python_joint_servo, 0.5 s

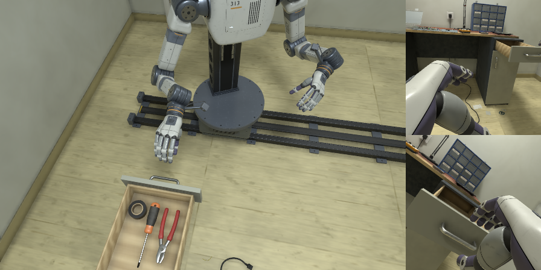R joints 2 26 5 121 -14 -56 38, 573 -410 738, 59 -28 -75, 68 -33 66, 60, tips 15 9 124, 21 84 125, 4 84 125, -13 85 122, -27 87 109. L joints -6 17 8 126 72 -65 1, 442 127 717, 7 -78 -62, -90 23 -38, 96, tips 15 12 123, 21 -106 124, 4 -106 125, -13 -107 122, -28 -104 102. Torso joints 465. Base. Camera 1028 -382 1541, -53 10 -84, 25 97 -4
right.servo_j([0.040, 0.456, 0.086, 2.110, -0.244, -0.978, 0.665])
right.gripper.move(0.060)
right.move_thumb(0.015, 0.009, 0.124)
right.move_index(0.021, 0.084, 0.125)
right.move_middle(0.004, 0.084, 0.125)
right.move_ring(-0.013, 0.085, 0.122)
right.move_little(-0.027, 0.087, 0.109)
left.servo_j([-0.099, 0.298, 0.132, 2.198, 1.263, -1.131, 0.015])
left.gripper.move(0.096)
left.move_thumb(0.015, 0.012, 0.123)
left.move_index(0.021, -0.106, 0.124)
left.move_middle(0.004, -0.106, 0.125)
left.move_ring(-0.013, -0.107, 0.122)
left.move_little(-0.028, -0.104, 0.102)
torso.move(0.465)
base.move(0.000, 0.000, 0.000)

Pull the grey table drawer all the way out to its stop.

right.servo_j([0.013, 0.468, 0.087, 2.183, -0.239, -1.032, 0.668])
right.move_index(0.021, 0.085, 0.125)
right.move_middle(0.004, 0.085, 0.125)
